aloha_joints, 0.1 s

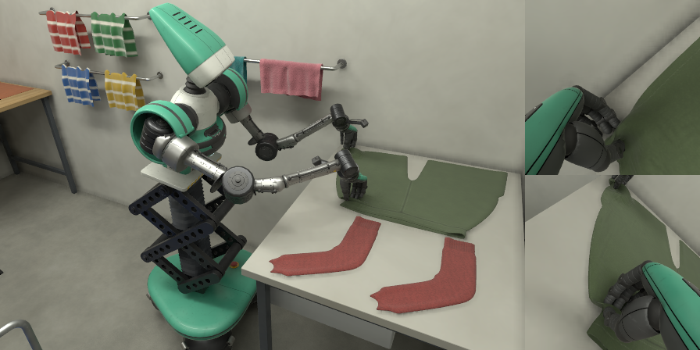R joints 75 7 -54 56 78 -73 -49, 606 54 210, 0 1 -100, 9 100 1, 2, tips 16 44 120, 21 59 124, 4 61 124, -12 61 121, -28 63 109. L joints 36 11 9 99 -30 -107 54, 530 428 212, 1 2 -100, -18 -98 -2, 17, tips 14 -32 123, 21 -64 125, 4 -64 125, -13 -63 122, -27 -65 110. Torso joints 181. Base. Camera 807 -1111 976, -35 79 -50, 92 39 -4
[0.635, 0.196, 0.149, 1.729, -0.516, -1.866, 0.951, 0.17, 0.014, -0.032, 0.123, 0.021, -0.064, 0.125, 0.004, -0.064, 0.125, -0.013, -0.063, 0.122, -0.027, -0.065, 0.110, 1.314, 0.126, -0.947, 0.984, 1.362, -1.279, -0.858, 0.02, 0.016, 0.044, 0.120, 0.021, 0.059, 0.124, 0.004, 0.061, 0.124, -0.012, 0.061, 0.121, -0.028, 0.063, 0.109, 0.181, 0.000, 0.000, 0.000]

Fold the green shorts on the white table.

[0.631, 0.196, 0.148, 1.724, -0.517, -1.860, 0.955, 0.00, 0.016, -0.041, 0.120, 0.021, -0.060, 0.123, 0.004, -0.060, 0.124, -0.013, -0.061, 0.122, -0.028, -0.063, 0.110, 1.312, 0.125, -0.948, 0.982, 1.362, -1.279, -0.860, 0.00, 0.017, 0.053, 0.117, 0.020, 0.052, 0.122, 0.004, 0.057, 0.122, -0.012, 0.059, 0.121, -0.028, 0.061, 0.109, 0.180, 0.000, 0.000, 0.000]
